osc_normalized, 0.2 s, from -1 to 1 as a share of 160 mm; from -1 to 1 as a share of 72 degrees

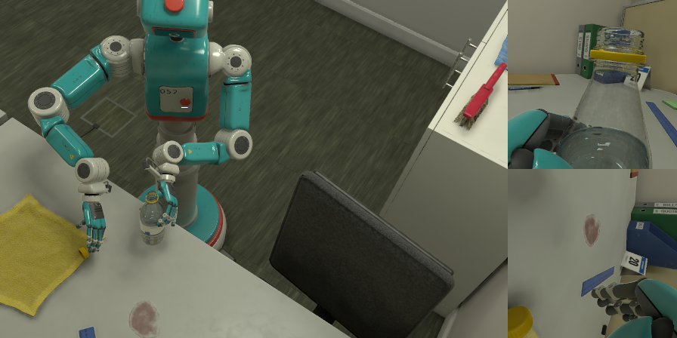R 480 -203 836, 37 -47 -80, 79 61 0, 63, tips 10 -8 81, 14 70 82, 3 70 82, -8 70 81, -19 69 68. L 449 -50 876, 66 -59 -47, -70 -70 -12, 49, tips 9 7 81, 13 -53 83, 2 -52 84, -8 -52 81, -19 -71 66. Camera 1154 13 2029, -59 13 -80, 7 99 11

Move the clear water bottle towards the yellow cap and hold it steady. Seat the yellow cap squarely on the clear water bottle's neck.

[0.011, -0.050, -0.085, -0.036, -0.030, -0.022, -1.00, 0.000, 0.000, 0.000, 0.000, 0.000, 0.000, 0.000, 0.000, 0.000, 0.000, 0.000, 0.000, 0.000, 0.000, 0.000, -0.020, -0.026, -0.055, -0.003, 0.001, -0.006, -0.07, 0.000, 0.000, 0.000, 0.000, 0.000, 0.000, 0.000, 0.000, 0.000, 0.000, 0.000, 0.000, 0.000, 0.000, 0.000]
